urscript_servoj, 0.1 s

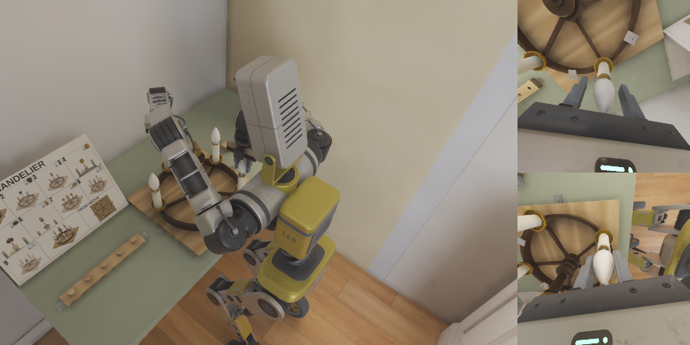R joints 94 34 -74 139 -74 99 -173, 241 -94 192, 0 0 -100, -98 -18 0, 33. L joints 123 -10 -145 57 -25 71 173, 531 1 184, 0 0 -100, 70 72 0, 56. Torso joints 332. Base. Camera -284 627 1147, 36 -57 -74, -79 -61 8
servoj([1.6367, 0.5850, -1.2885, 2.4314, -1.2940, 1.7318, -3.0122]) # right
rq_move(179) # right
servoj([2.1478, -0.1740, -2.5360, 0.9937, -0.4390, 1.2386, 3.0138]) # left
rq_move(124) # left
set_torso([0.332])
set_base([0.000, 0.000, 0.0000])

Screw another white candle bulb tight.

servoj([1.6269, 0.5865, -1.2967, 2.4372, -1.3108, 1.7276, -3.0143]) # right
rq_move(255) # right
